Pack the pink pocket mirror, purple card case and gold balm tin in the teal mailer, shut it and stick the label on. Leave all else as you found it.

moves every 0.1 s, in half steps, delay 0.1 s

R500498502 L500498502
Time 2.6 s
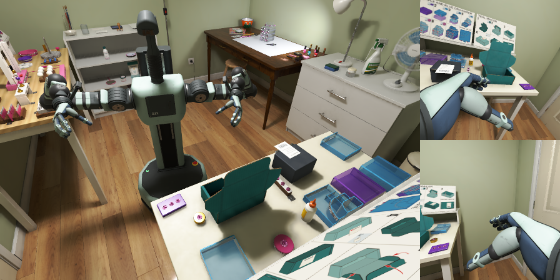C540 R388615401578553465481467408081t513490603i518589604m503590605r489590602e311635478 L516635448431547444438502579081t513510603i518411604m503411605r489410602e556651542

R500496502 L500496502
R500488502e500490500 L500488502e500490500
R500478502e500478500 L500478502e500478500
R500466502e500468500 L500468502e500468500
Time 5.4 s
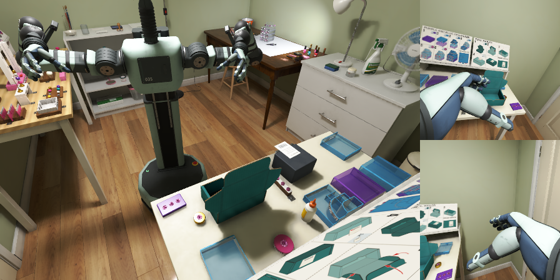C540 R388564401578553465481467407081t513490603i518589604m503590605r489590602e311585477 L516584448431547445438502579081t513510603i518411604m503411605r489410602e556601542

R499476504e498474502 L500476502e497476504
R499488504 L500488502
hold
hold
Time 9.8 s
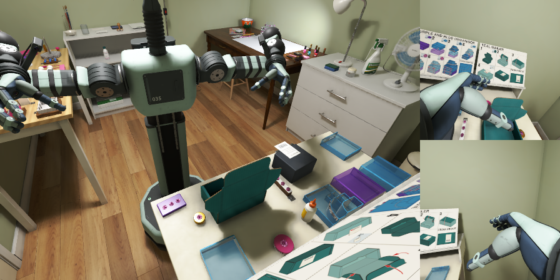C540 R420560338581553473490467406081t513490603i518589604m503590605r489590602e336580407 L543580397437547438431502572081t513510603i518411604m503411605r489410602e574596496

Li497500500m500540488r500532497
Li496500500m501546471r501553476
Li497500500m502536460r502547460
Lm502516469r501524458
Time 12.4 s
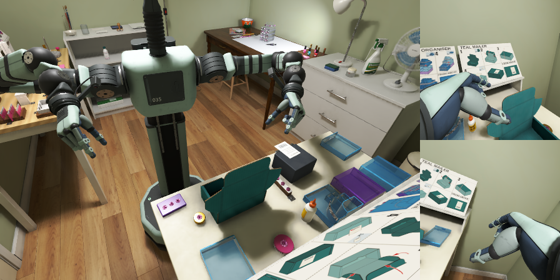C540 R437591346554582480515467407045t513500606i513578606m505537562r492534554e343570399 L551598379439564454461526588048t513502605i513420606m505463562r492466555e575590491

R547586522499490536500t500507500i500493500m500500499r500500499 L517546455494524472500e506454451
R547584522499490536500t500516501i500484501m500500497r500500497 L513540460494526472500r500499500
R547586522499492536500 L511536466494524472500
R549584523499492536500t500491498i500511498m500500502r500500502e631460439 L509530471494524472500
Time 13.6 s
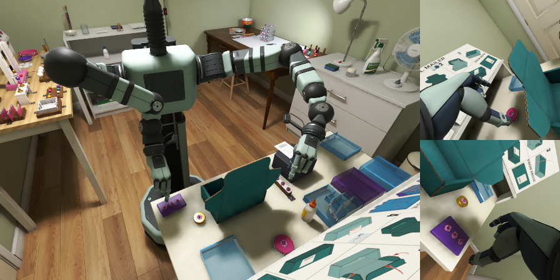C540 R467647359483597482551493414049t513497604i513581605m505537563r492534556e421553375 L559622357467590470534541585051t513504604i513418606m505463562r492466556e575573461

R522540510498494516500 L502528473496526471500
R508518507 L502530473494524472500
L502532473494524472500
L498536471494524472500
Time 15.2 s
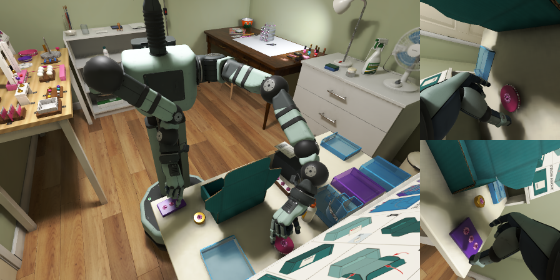C540 R472656361472594480555499417050t513497604i513581605m505537563r492534556e436558379 L556659329514591462593501537051t513504604i513418606m505463562r492466556e554586417

hold
hold
hold
R496498500 L497496503
L496496505
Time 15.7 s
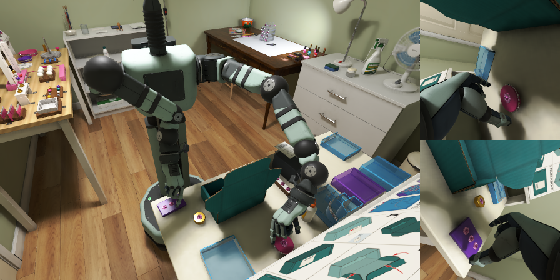C540 R472656361472594480555499417050t513497604i513581605m505537563r492534556e436558379 L556659330514591462593502537051t513504604i513418606m505463562r492466556e554586417

hold
hold
hold
L503512503
L507526505
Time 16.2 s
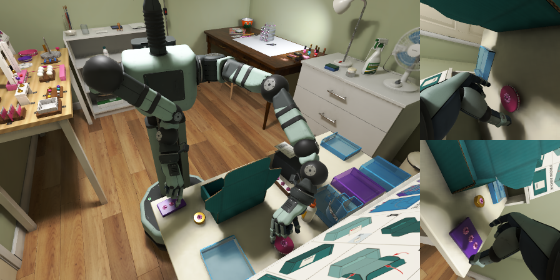C540 R472656361472594480555499417050t513497604i513581605m505537563r492534556e435558379 L556659330514591462593502537051t513504604i513418606m505463562r492466556e554586418

L504532506
L500526504
L499524504501500498500
L497520503
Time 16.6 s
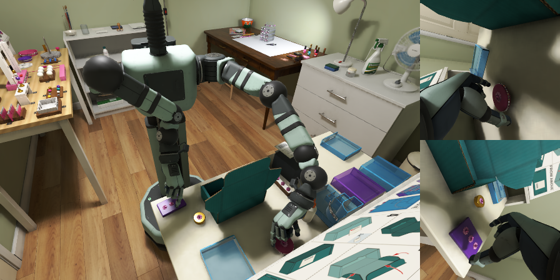C540 R472656361472594480555499417050t513497604i513581605m505537563r492534556e435558379 L558664330514591462593502537051t513504604i513418606m505463562r492466556e553591417

L497510503
hold
L497498503
hold
hold
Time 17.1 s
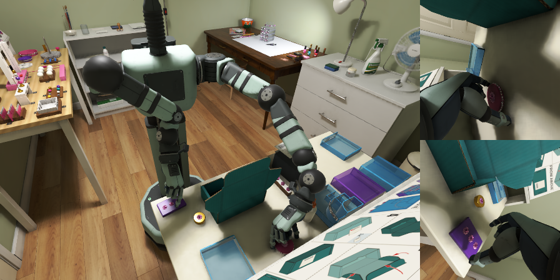C540 R472656361472594480555499417050t513497604i513581605m505537563r492534556e435558379 L558668330514591462593501537051t513504604i513418606m505463562r492466556e552593416

hold
hold
L495496502
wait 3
L496498499t500496500i500502499
L495498496t500492500i500505499
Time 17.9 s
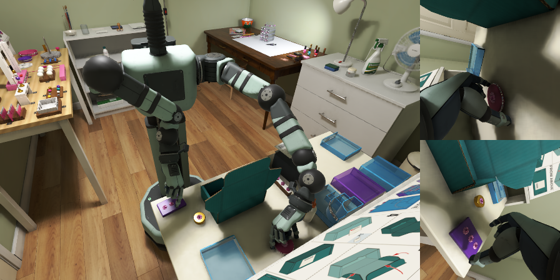C540 R472656361472594480555499417050t513497604i513581605m505537563r492534556e436558379 L558668330514591462593501537050t513503604i513419606m505463562r492466556e552594416

Lt500489500i500508499
Lt500489500i500509500
Lt500495500
Lt500501500i500502500
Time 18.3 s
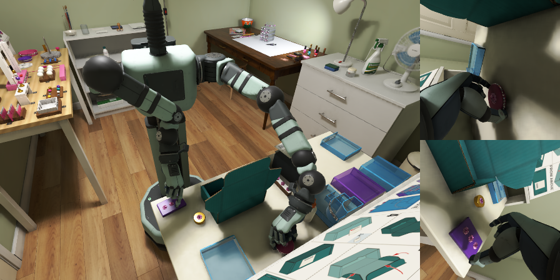C540 R472656361472594480555499417050t513497604i513581605m505537563r492534556e435558379 L558668329514591462593501537036t513493604i513426605m505463562r492466556e551594416

Lt500495500i500508500r500500499
L497494503t501487500i501514500m500500497r500500497
L497474503t501481499i501518499
L496448505t501481498
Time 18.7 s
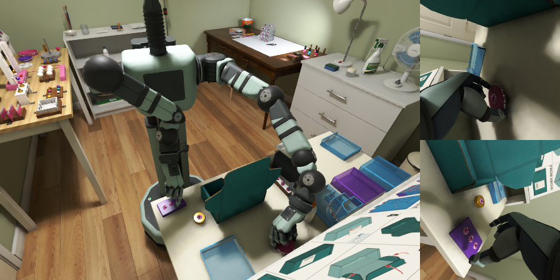C540 R472656361472594480555499417050t513497604i513581605m505537563r492534556e436558379 L558667330514591462593501537035t513493605i513429605m505463560r492466554e552594416

L496420516i501518498m500500497r500500498
L494402526r500500498
L492390531m500500497r500500498
L492388533e517420539
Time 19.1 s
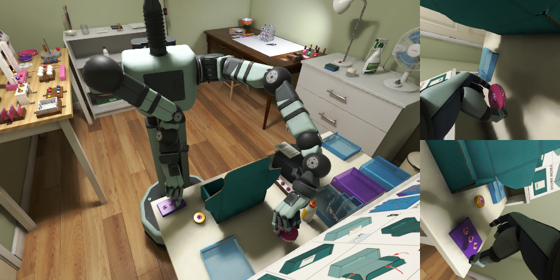C540 R472656361472594480555499417050t513497604i513581605m505537563r492534556e436558379 L557651333515591462593501537034t513493605i513428605m505463557r492466551e555580420

L492388531m500500498r500500498
L492390531
L492390531m500500498r500499498
L490390532
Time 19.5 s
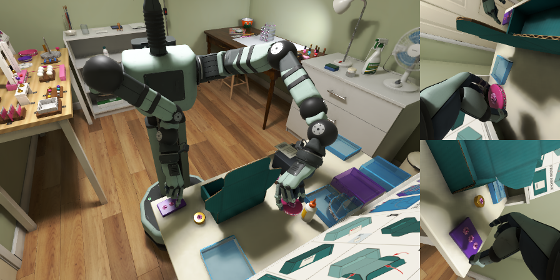C540 R472656361472594480555499417050t513497604i513581605m505537563r492534556e435558379 L556628339515591462593501537034t513493605i513428605m505463555r492466549e558562429

L480396542
L465408551m500499499r500499498
L444428562
L429450569
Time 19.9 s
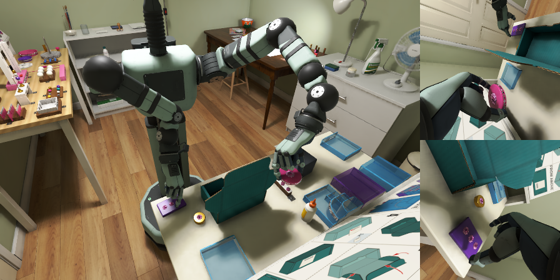C540 R472656361472594480555499417050t513497604i513581605m505537563r492534556e435558379 L551608348515591462593501537034t513493605i512428605m505463553r492464547e557549440

L419468572501500503500e502468567
L416480573e504478563
R497500501 L418504569e503486553
L423532561e504494534
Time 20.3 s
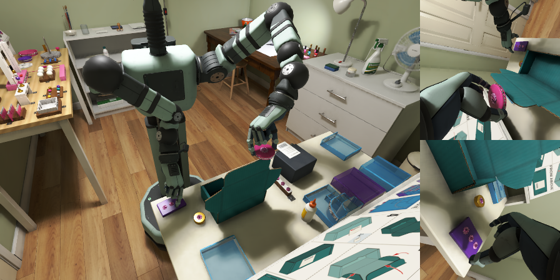C540 R472656361472594480555499417050t513497604i513581605m505537563r492534556e435558378 L535602363514591462593501537035t513492605i512428605m505462553r492464547e557541455

L445568539e510510502
L468596518e516524474
L483612504e517536455
L487612499500500500500e516540448
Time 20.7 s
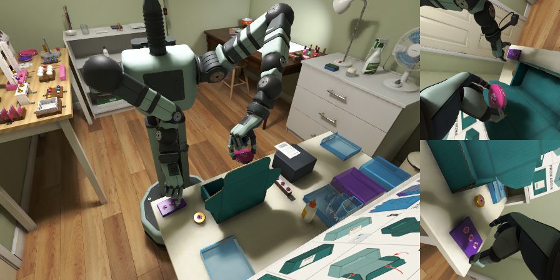C540 R472656362472594480555499417050t513497604i513581605m505537563r492534556e435558378 L525618369514592462593501537035t513492605i512428605m505462553r492464547e559542457

L487610501e514546446
L486604503e513548445
L489588502e510546452
L491568501e506538462
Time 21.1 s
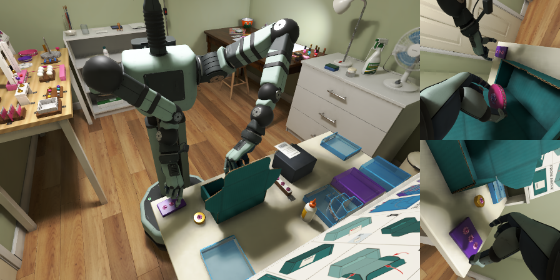C540 R472656361472594480555499417050t513497604i513581605m505537563r492534556e435558378 L523640369514592462593501537035t513492605i512428605m505462553r492464547e562551447

L493536502e502522477
Le500508489
hold
hold
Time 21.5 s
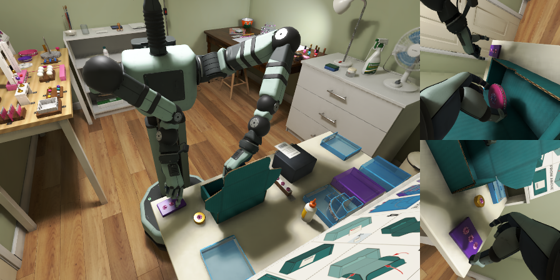C540 R472656361472594480555499417050t513497604i513581605m505537563r492534556e435558378 L522647369514592462593502537035t513492605i512428605m505462553r492464547e562555442

L496520500
L492542499501500498500
L494560500
L496562500
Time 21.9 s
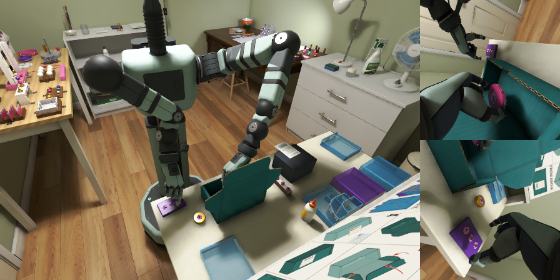C540 R472656362472594480555499417050t513497604i513581605m505537563r492534556e435558378 L522653369514592462593501537035t513492605i512428605m505462553r492464547e562558439

L497558503t500482498
L497548503498502499500
L497534501
L497522501
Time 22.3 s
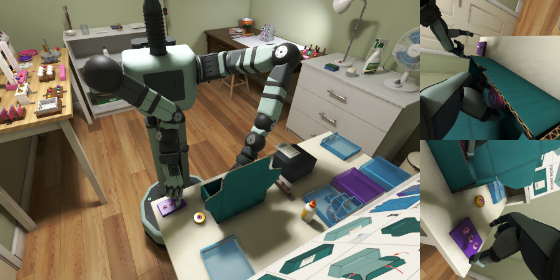C540 R472656361472594480555499417050t513497604i513581605m505537563r492534556e435558378 L522664369514591462593501537035t513492605i512428605m505462553r492464547e562565434

L497512501
Le504510501
hold
hold
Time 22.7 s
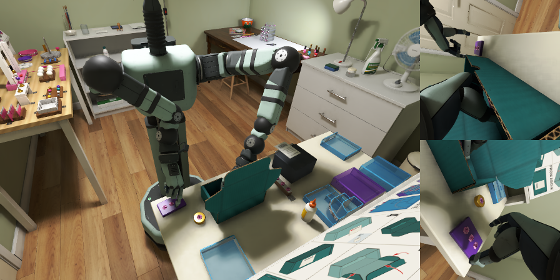C540 R472656362472594480555499417050t513497604i513581605m505537563r492534556e435558378 L521666369514591461593501537035t512493605i512429605m505462553r492464547e563568433

R499520502 Lt501487499i502513499
R501542503 Lt500495500i500504500
R501548503502498501500 L499500502t500501500i500499500
R498540499
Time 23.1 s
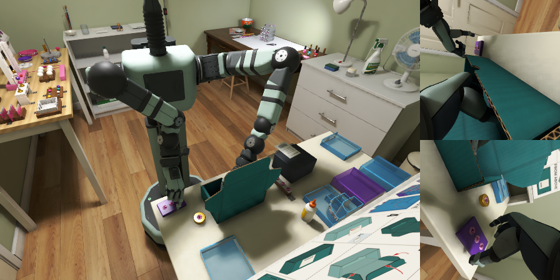C540 R472662362472594480555499417050t513497604i513581605m505537563r492534556e437562378 L521666369514591461593501537036t511493604i512428605m505462553r492464547e563568433

R493532497 Lt500501500
R491526496 L497498503t500501500i500499500
R492516499 L497496503t500503500i500497500
L497490501t501507500i501493500m500501503r500501502
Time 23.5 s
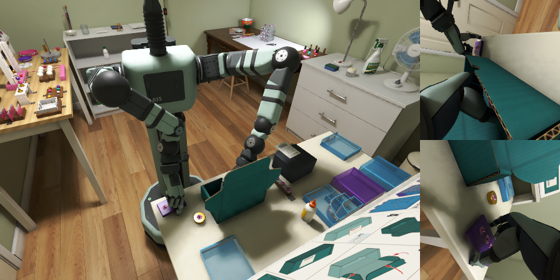C540 R472668361472594480556499417050t512496604i512581605m505537563r492534556e439567377 L522666369514591462593501537039t511495604i512426605m505462553r492464547e563568433

L498468499t501505500i500495500m500501506r500502505
L498442499i500497500m500501506r500502507
L508418507498504499500m500500505
Rt501502501 L520408520494512498500i501500500m500500504r500500504
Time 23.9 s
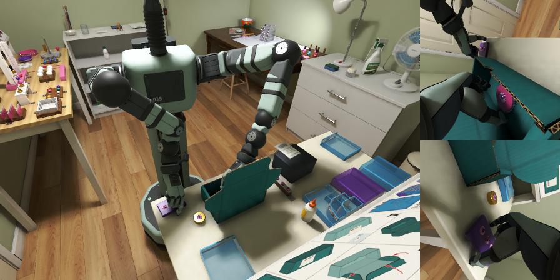C540 R472668361472594481556499417050t512496604i512581605m505537563r492534556e439567377 L522656370514591461593501535046t512500604i512420605m505463559r492466553e563561438

L538418534491522496500
Ri501500501 L550434543490530494500
Rt502502500 L556448545488534493500e522490581
L555454540488534493500
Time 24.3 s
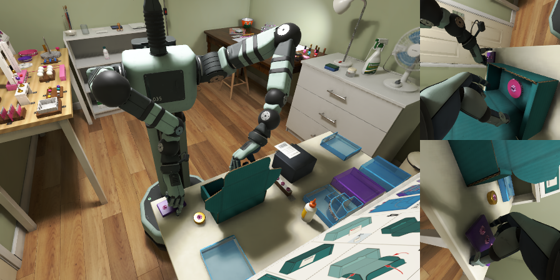C540 R472668361472594481556499417050t512497605i512582605m505537563r492534556e439567376 L530642376509588453598500520046t512501604i513421605m505463562r492466555e566555451

L554462531487534495500
Rt501505501i501494501m500500499r500500499 L553468523487534495500
Rt501510502i501490501m500500497r500500497 L551476511488534493500
Rt501509502 L550480504486534492500
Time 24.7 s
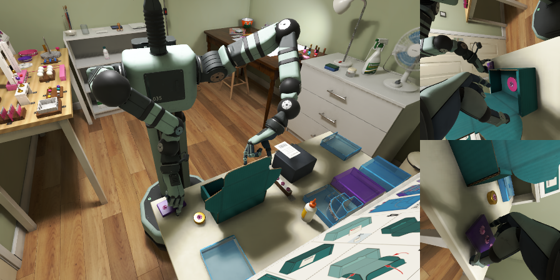C540 R472668361472594480556499417050t512497604i512581606m505537562r492534555e439567376 L542635382499582443600498495046t512501604i513421605m505463562r492466555e568554464

R494508500500500500500i501492501m500500497 L549484501486534492500
Rt502507501m500500497r500500498 L547484501488534493500
Rr500500498 L545484494488534493500
Rm500500497r500500498 L540484485485534494500
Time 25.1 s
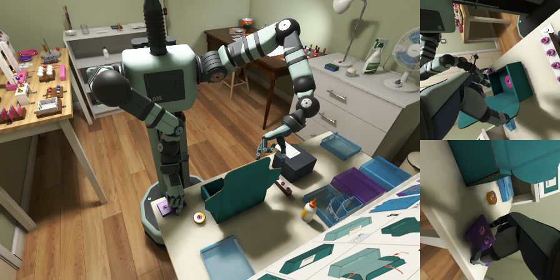C540 R472668361472594480556499417047t511499605i512579606m505537558r492534552e439567376 L552631382488576436595492471046t512501604i513421605m505463562r492466555e568554463

Rr500500498 L534486479485534494500e494508453
L529486475487532495500e492510448
Rt502505501i501495501m500500498r500501498 L523488474490526494500e494516453
Ri501496501 L515490478491520496500e498520465
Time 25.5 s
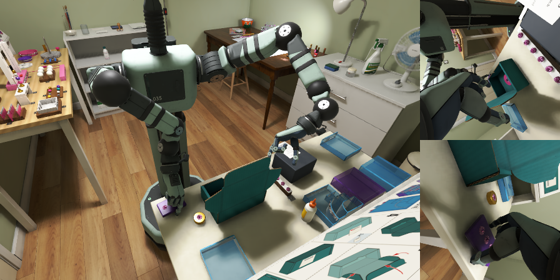C540 R472668361472594480556499417047t511499605i512579606m505537556r492534550e439567376 L559628378475570433586485451046t512501604i513421605m505463562r492466555e567555454

L506494490494512498500
Rt502506501i501495501r500501499
Rt502510501i501492501
Rt502511501i501490501m500501499r500501499
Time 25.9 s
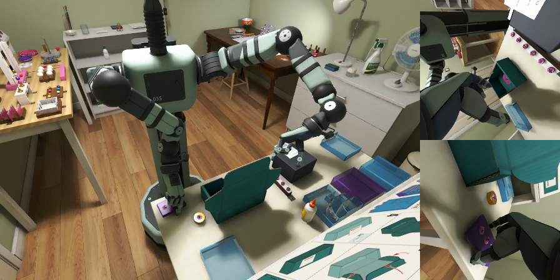C540 R472668361472594480556499417047t511499605i512578606m505537554r492535548e439567376 L561628376471568433582482445046t512501604i513421605m505463562r492466555e567557450

Rt502512501i501489501r500501499
hold
Rt503508501i502493501m500500499 L499500497
Rt503505500i502495500
Rt503504500i502497500
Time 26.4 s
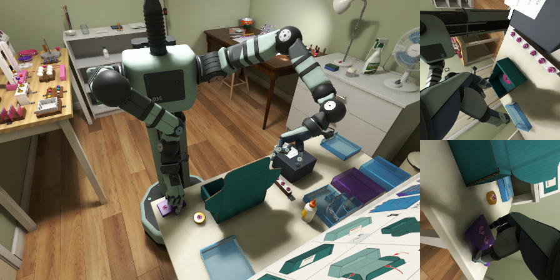C540 R472668361472594480556499417042t510502605i511576607m505538553r492536547e439567376 L561628375471568433582482446046t512501604i513421605m505463562r492466555e567557450

Rt502503500i501497500
Rt503502500i501499500m500500501
Rt503500500i501501500m500500502r500499501
R494506504t503506500i502495500m500499503r500499502 Lt501497500i500504500
R495502507t503513500i502488500 Lt501495500i500506500
R498498506t503516500i502483500m500500499r499500500 Lt500495500
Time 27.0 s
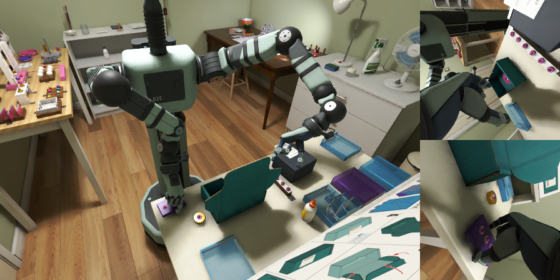C540 R472668361472594480556499417042t510503605i512577606m505537554r492536548e439567376 L561628375471568433582482446045t512500604i513421605m505463562r492466555e567557450

Rt503516499i502483499r500501499 Lt500496500i500506500
Rt502515498i501484498r500501498 Lt500496500
Lt500496500
Rt501515498i501484498m500500499 Lt500496500
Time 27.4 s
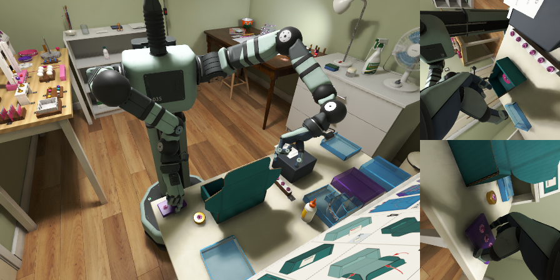C540 R472667361472594480556499417034t512508605i513571606m505537554r491536548e439566377 L561628375471568433582482446036t513495604i513429605m505463562r492466555e567557450

R497500503 Lt500497500i500505500
R497488503500498500500 Lt500501500i500501500
R499466502500496500500 Lt500499500
R506454502500488500500
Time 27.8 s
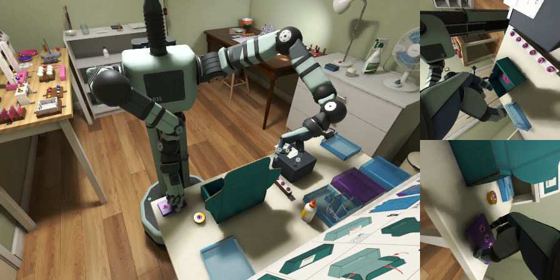C540 R472667362472594480556499417034t512508604i512571605m505537553r491536547e439566377 L561628375471568433582482446031t513491604i513432605m505463562r492466555e567557450

R512460502500476500500 Lt500499500
R518470503500468500500
R520472503501464498500 L496500500
R520472503501462498500e446486484
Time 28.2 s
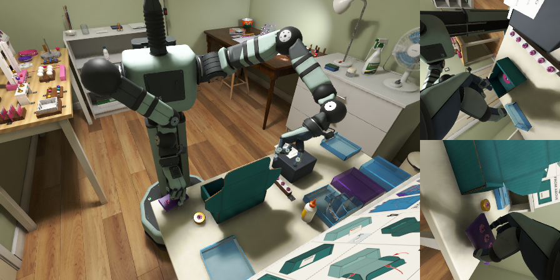C540 R474659362475594476568499426034t512508604i512571605m505537553r491536547e433559377 L561628375471568433582482446031t513491604i513431605m505463562r492466555e567557450

R520474503502462501500
R521472502502462501500
R521472502501460498500
R522472504501460498500
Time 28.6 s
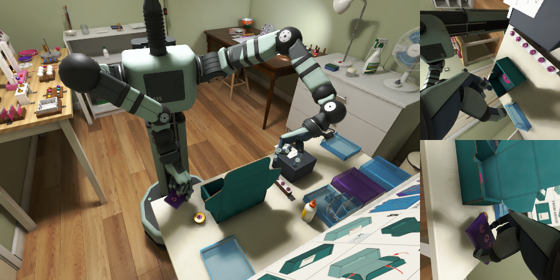C540 R479653361482594471585500447034t512508604i512571605m505537553r491536547e423555375 L561628375471568433582482446031t513491604i513431605m505463562r492466555e567557450

R524474505501462498500
R531476503500462500500
R541480505500460500500t500516499
R553484507500460500500
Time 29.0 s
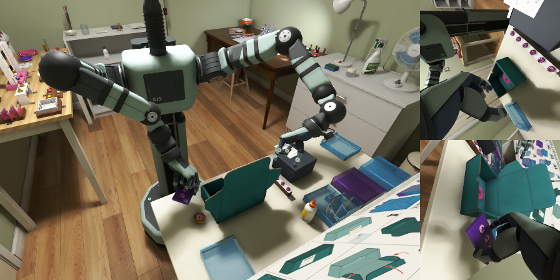C540 R485648362491594467596499473034t512508604i512571605m505537553r491536547e414554373 L561628375471568433582482446031t513491604i513431605m505463562r492466555e567557450

R561490508501462498500
R567494509501462498500
R571494510500462500500
R570496512500462500500
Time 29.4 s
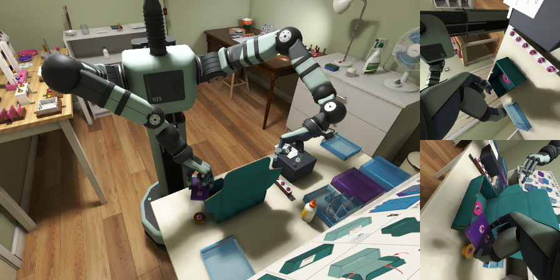C540 R498646363501594466600499500034t511508605i512571605m505537553r491536547e416556373 L561628375471568433582482446031t513491604i513431605m505463562r492466555e567557450

R570500512501462498500
R568506513501462498500
R565508514500462500500
R559510514500466500500e548538503
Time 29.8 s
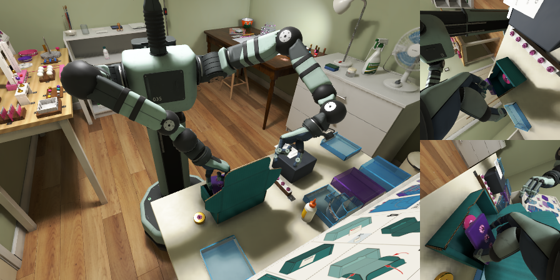C540 R516646366511594468595499531034t511508605i512571605m505537553r491536547e429561374 L561628375471568433582482446031t513491604i513431605m505463562r492466555e567557450

R549508512501472498500
R531504508501482498500
hold
hold
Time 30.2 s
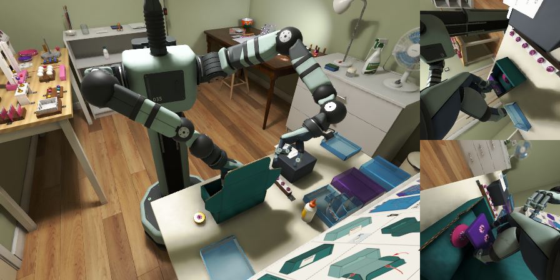C540 R525648368516594471589499547034t511508605i512571605m505537553r491536547e434566374 L561628375471568433582482446031t513491604i513431605m505463562r492466555e567557450

R495500502
hold
hold
hold
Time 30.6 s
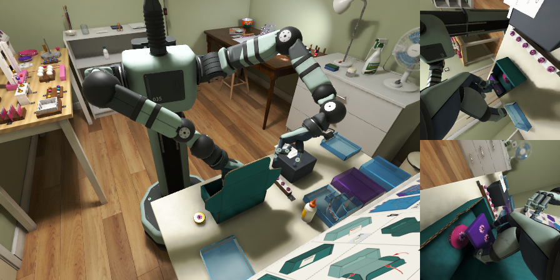C540 R525648368517594471588499547034t511508605i512571605m505537553r491536547e434566374 L561628375471568433582482446031t513491604i513431605m505463562r492466555e567557450

L499498504
hold
hold
hold
R495524502
